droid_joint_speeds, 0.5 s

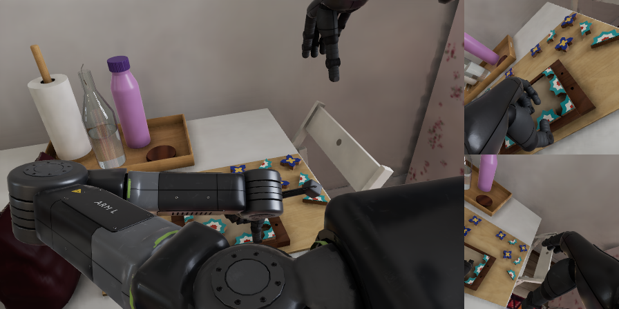R joints 129 14 -77 97 -93 102 -98, 437 22 409, 0 0 -100, 100 0 0, 96, tips 15 -12 123, 21 106 124, 4 106 125, -13 107 122, -28 104 102. L joints 93 48 -106 136 36 -85 99, 404 159 60, 0 3 -100, -100 -7 -1, 17, tips 17 -25 106, 17 -69 108, 7 -44 74, -10 -40 66, -21 -39 60. Torso joints 207. Base. Camera -105 247 621, 82 -9 -57, -15 -99 -6

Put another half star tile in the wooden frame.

[0.00, 0.00, 0.00, 0.00, 0.00, 0.00, 0.00, 0.00, 0.000, 0.000, 0.000, 0.000, 0.000, 0.000, 0.000, 0.000, 0.000, 0.000, 0.000, 0.000, 0.000, 0.000, 0.000, 0.00, 0.00, 0.00, 0.00, 0.00, 0.00, 0.00, 0.30, -0.002, 0.072, 0.034, -0.004, -0.066, 0.033, 0.000, 0.000, 0.000, 0.000, 0.000, 0.000, 0.000, 0.000, 0.000, 0.000, 0.000, 0.000, 0.000]
